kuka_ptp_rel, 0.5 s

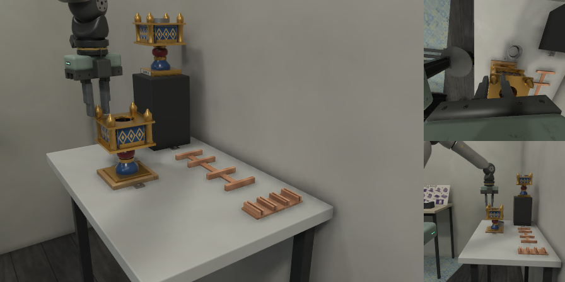R joints -17 21 11 102 -5 58 -70, 482 216 157, 0 0 -100, 98 18 0, 25. Torso joints 498. Base. Camera 230 -583 357, 55 77 -32, 82 -57 1

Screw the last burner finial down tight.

PTP_REL {A1 6.76, A2 0.78, A3 8.44, A4 0.01, A5 -3.53, A6 0.20, A7 -51.35}
